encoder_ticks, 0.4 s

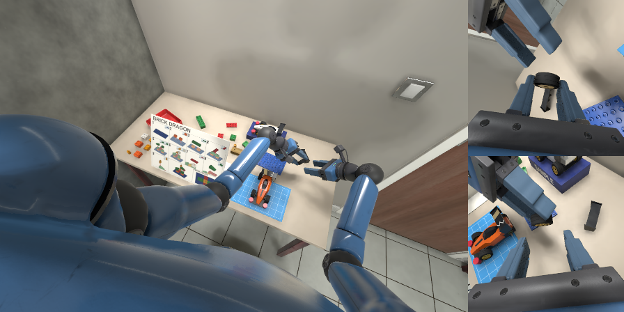R joints 6 18 84 44 -88 117, 605 -116 134, 27 67 -69, 89 -45 -10, 56. L joints -13 25 71 45 -71 38, 628 -60 129, 24 -74 -63, -40 52 -76, 37. Torso joints 724. Base. Camera 95 29 837, 50 23 -83, 41 -91 0
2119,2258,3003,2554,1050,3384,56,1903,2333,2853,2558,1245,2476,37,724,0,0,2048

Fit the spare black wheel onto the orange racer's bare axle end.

2125,2256,2959,2626,1070,3402,56,1922,2346,2841,2589,1206,2547,1,724,0,0,2048
